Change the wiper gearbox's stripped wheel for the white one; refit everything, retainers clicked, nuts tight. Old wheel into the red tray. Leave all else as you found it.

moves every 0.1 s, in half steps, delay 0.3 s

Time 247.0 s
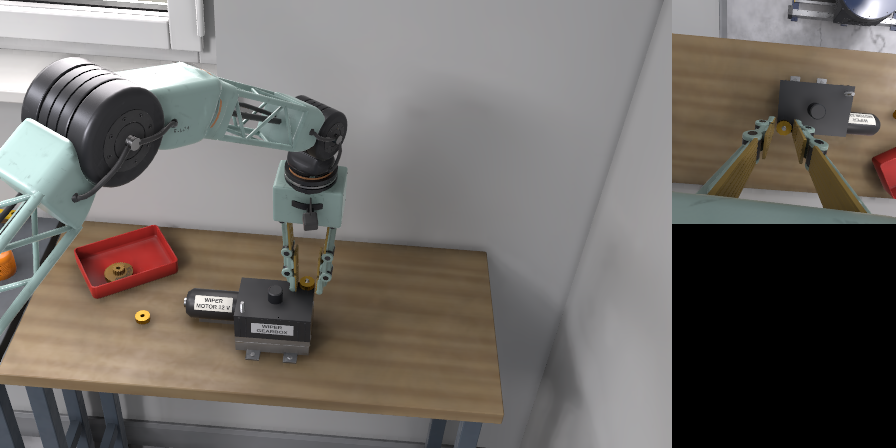C541 R500778535500600500400500504036e438637451

R500500500500418500500
R500500500500420500500
R500500500500422500500
R500500500500422500500
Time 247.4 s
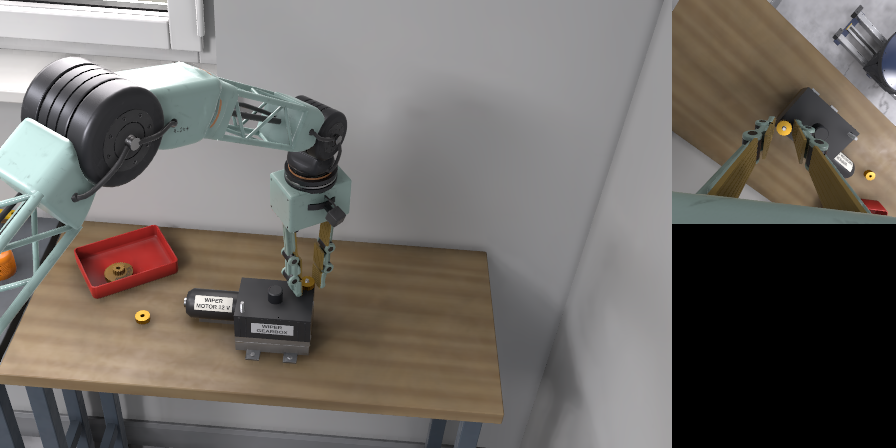C541 R500778535500600500417500444036e438637451

R500500500500420500500
R500498500500420500500
R500498500500422500500
R500500500500422500500
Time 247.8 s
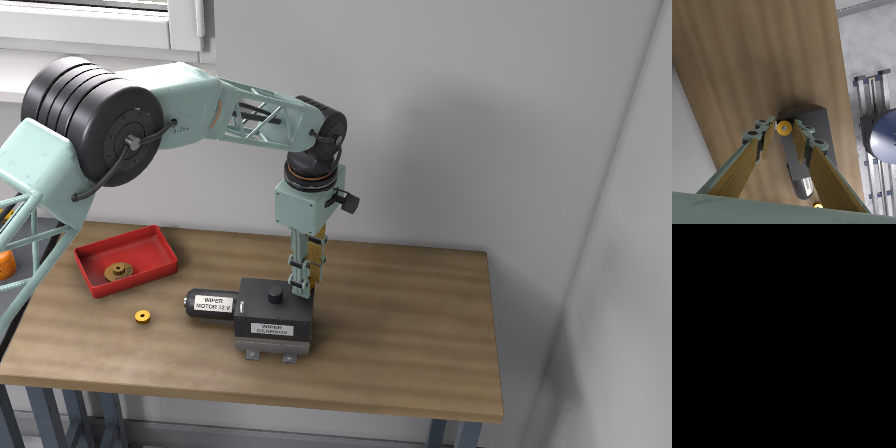C541 R500778535500600500463500407036e438637451

R500502500500422500500
R500500500500422500500
R500500500500422500500
R500500500500422500500
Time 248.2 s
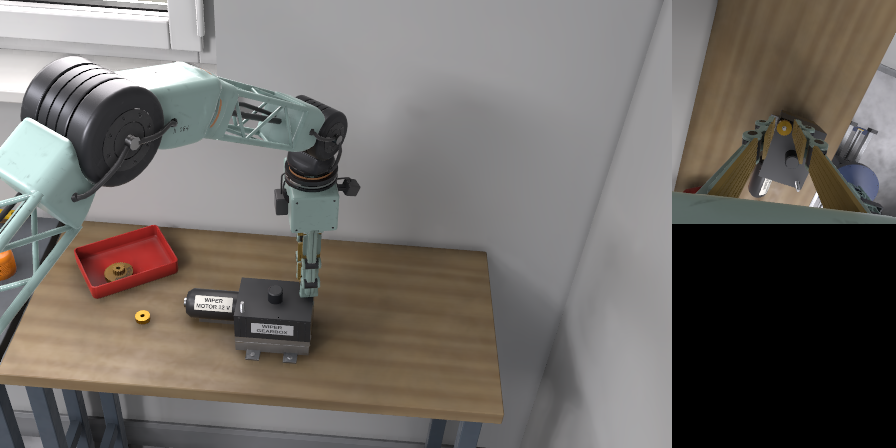C541 R500778535500600500516500401036e438637451

R502500499500422500500
R502500499499422498500
R500500500499422498500
R498500501500422500500
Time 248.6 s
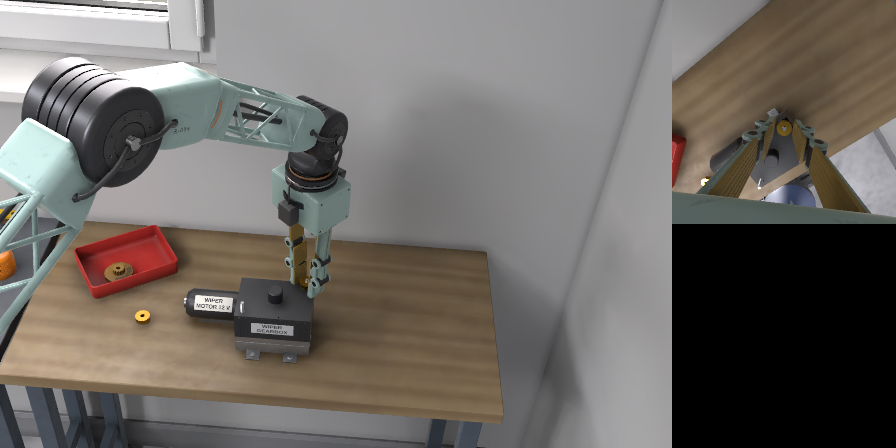C541 R500778535500600500574500433036e438637451

R500498500500422500500
R500500500500428500464
R500500500500454500500
R500500500500482500500
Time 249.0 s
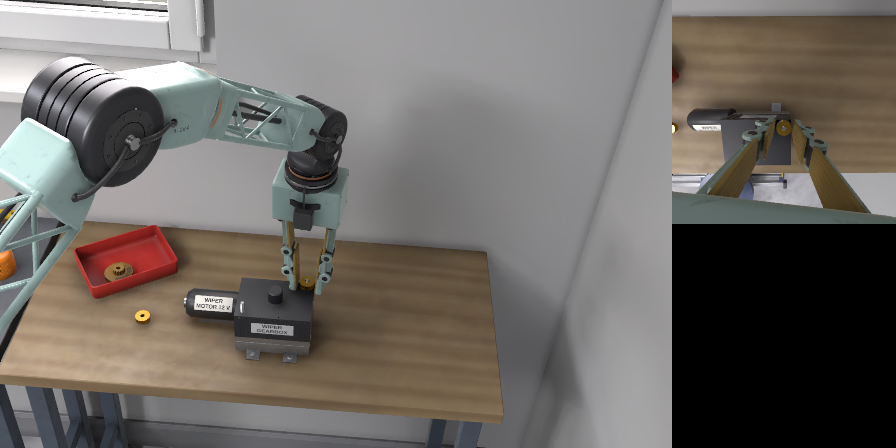C541 R501778535500600500599500487036e438637451

hold
hold
hold
hold
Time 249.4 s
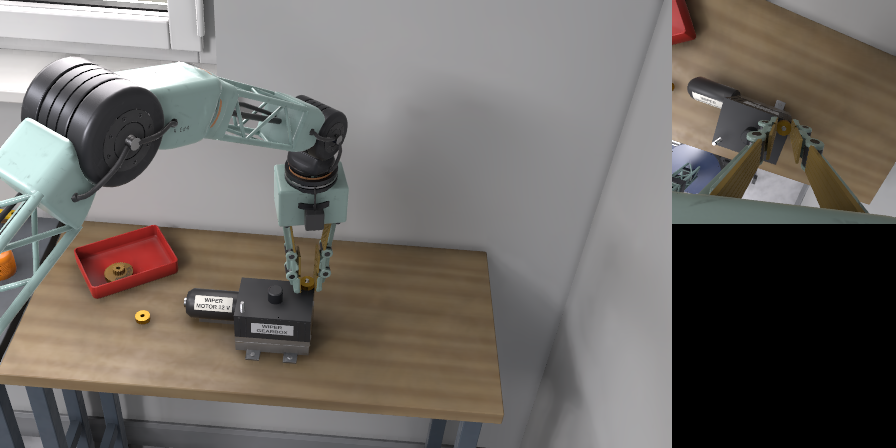C541 R500778535500600500599500516026e438637451

R500500500500534500500
R500500500500568500500
R500500500500580500500
R500500500500580500500
R500500500500582500500
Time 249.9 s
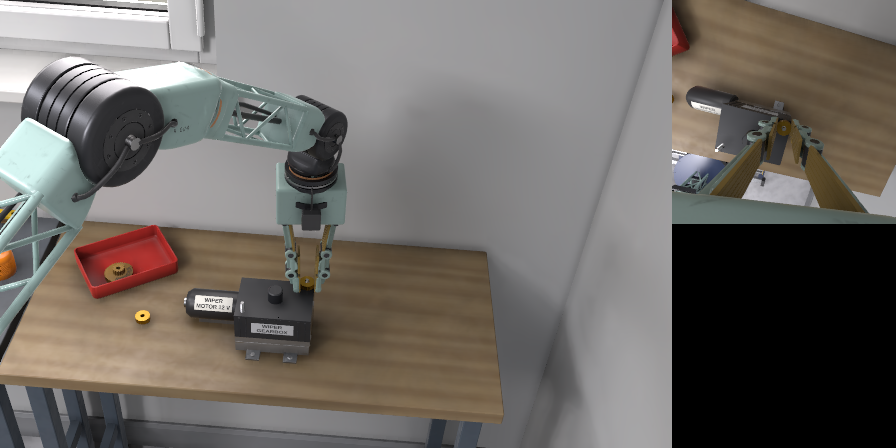C541 R500778535500600500600500498025e438637451

R500500500500582500500
R500500500500580500500
R500500500500580500500
R500500500500580500500
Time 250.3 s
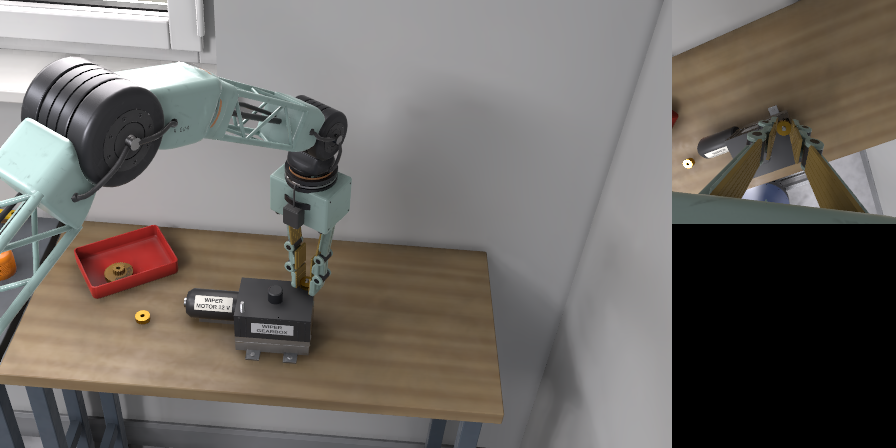C541 R500778535500600500584500446025e438637451

R500500500500580500500
R500500500500580500500
R500500500500580500500
R500500500500580500500
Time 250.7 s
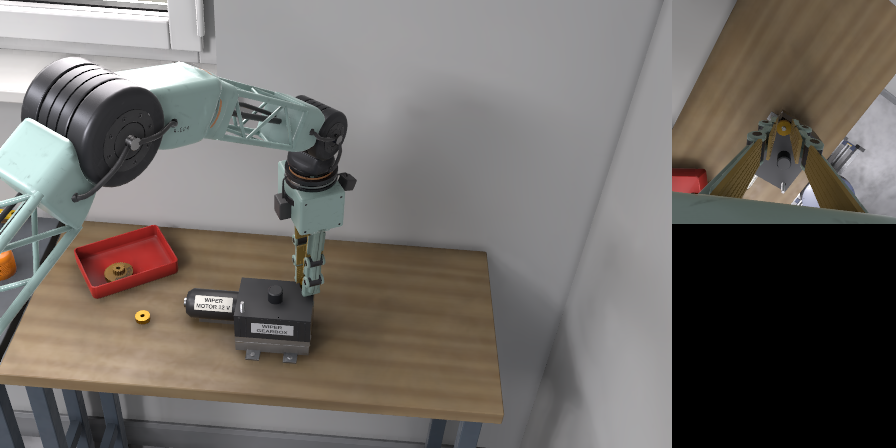C541 R501778535500600500530500405025e438637451

R500500500500580500500
R500500500500580500500
R500500500500580500500
R500500500500582500500
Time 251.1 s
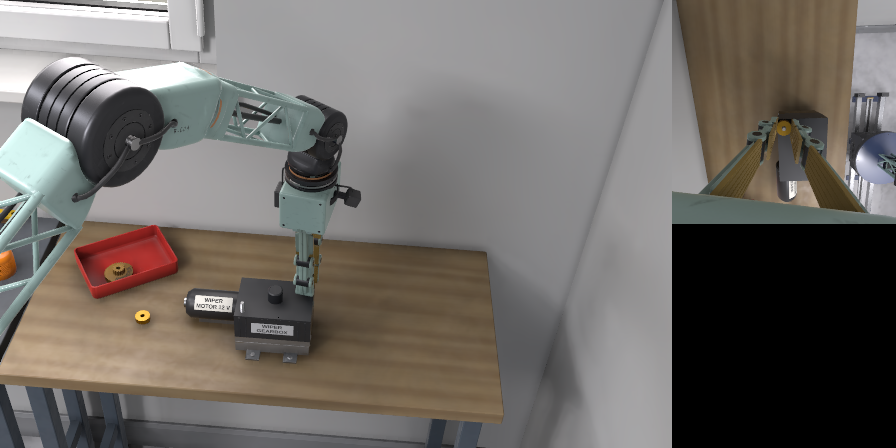C541 R501778535500600500470500405025e438637451

R500500500500584500500
R500500500500586500500
R500500500500582500500
R501500502500576500500
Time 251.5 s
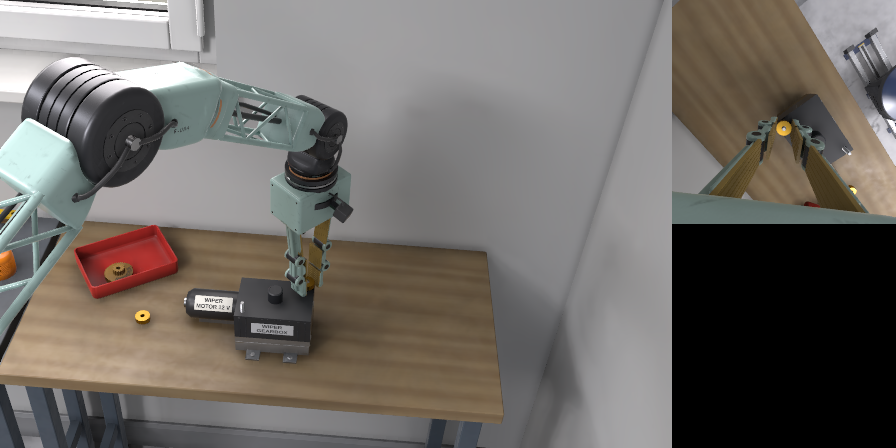C541 R500778535500600500421500439027e438637451

R501500502500570500500
R500500500500560500500
R500498500502546499500
R500498500500536500500
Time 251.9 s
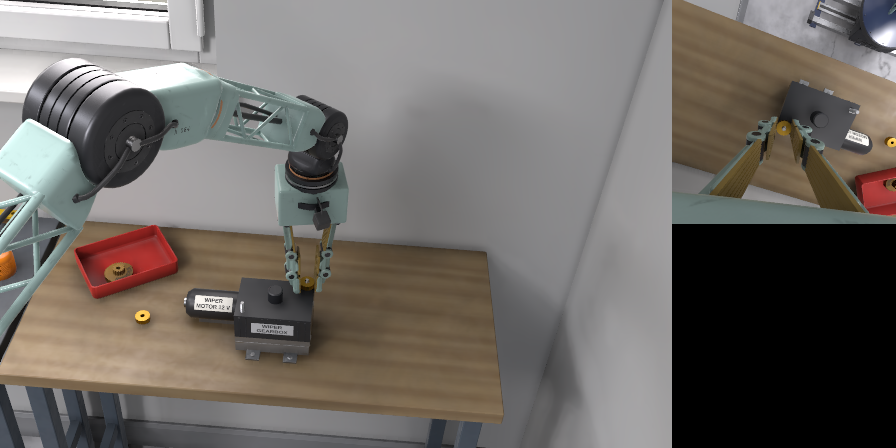C541 R500778535500600500400500493026e438638452

R500498500500522500500
hold
hold
hold
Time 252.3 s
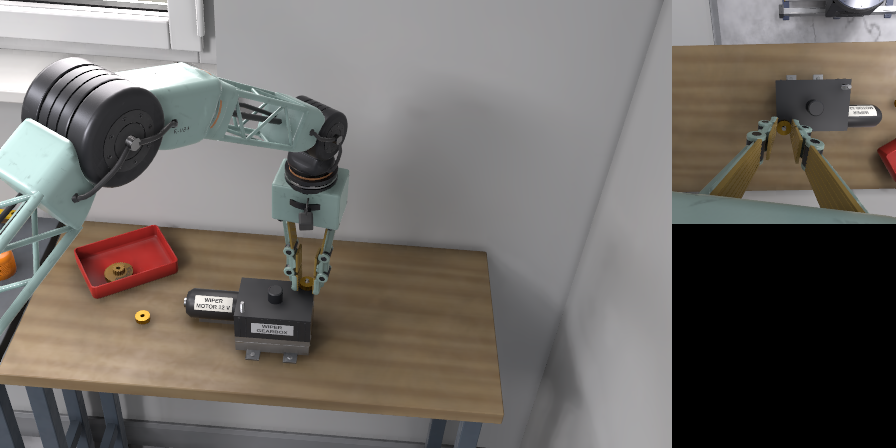C541 R500778535500600500403500524026e438638451

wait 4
R500496500500502500518
hold
hold
hold
R500502500
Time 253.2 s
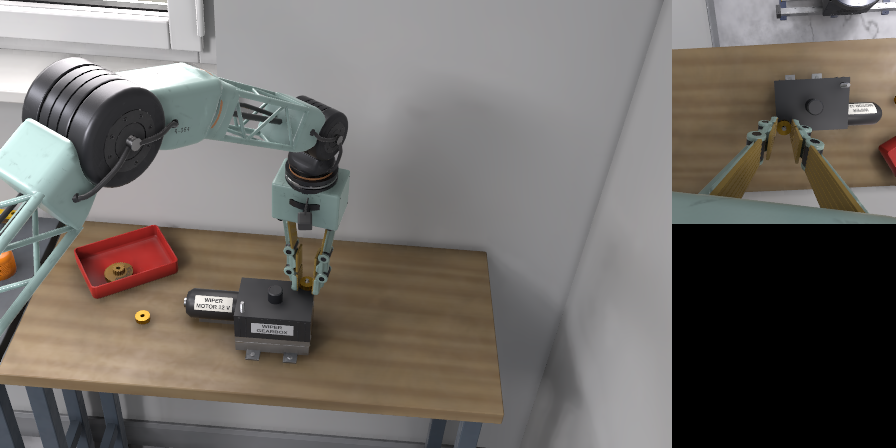C541 R500778535500600500403500525026e438637451

hold
hold
hold
hold
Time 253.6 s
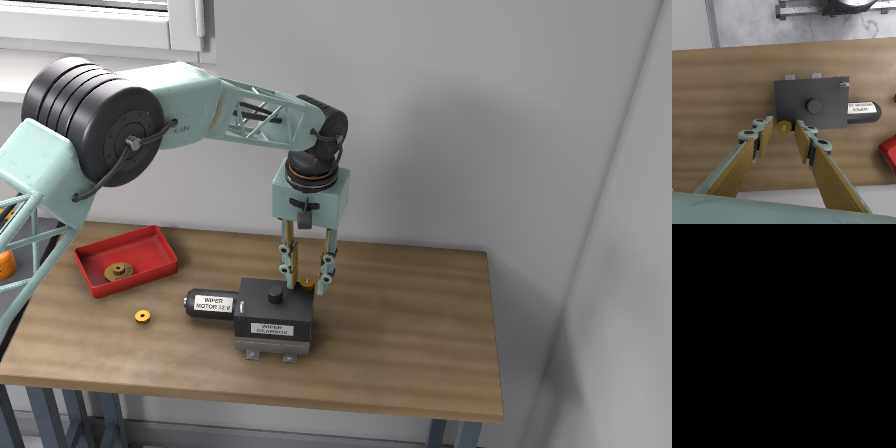C541 R500778535500600500403500526044e438637451

hold
R500502500
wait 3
R500480500500496500500
R497460499500492500500
R483454498500476500500
